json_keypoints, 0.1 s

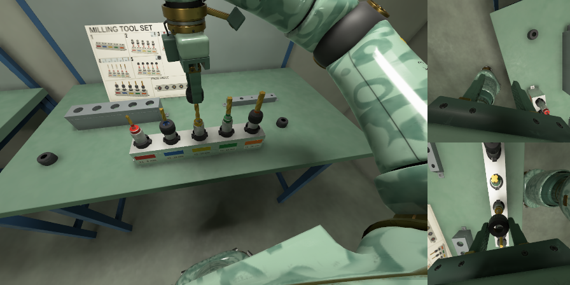R 499 -79 229, 0 0 -100, -100 2 0, 40. L 429 390 251, 0 -1 -100, 77 -64 0, 58. Base. Camera 195 -24 419, 59 -20 -78, -32 -95 0
{"right": {"points": [498.5, -78.9, 349.5, 528.7, -79.4, 229.5, 468.4, -78.4, 229.5]}, "left": {"points": [428.8, 390.8, 371.4, 458.4, 364.8, 251.5, 398.8, 414.9, 251.3]}, "base": [0.0, 0.0, 0.000]}

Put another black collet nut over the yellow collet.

{"right": {"points": [498.2, -79.1, 345.9, 523.4, -79.6, 225.9, 473.1, -78.7, 225.9]}, "left": {"points": [428.8, 390.6, 371.4, 458.4, 364.7, 251.6, 398.8, 414.8, 251.3]}, "base": [0.0, 0.1, 0.000]}
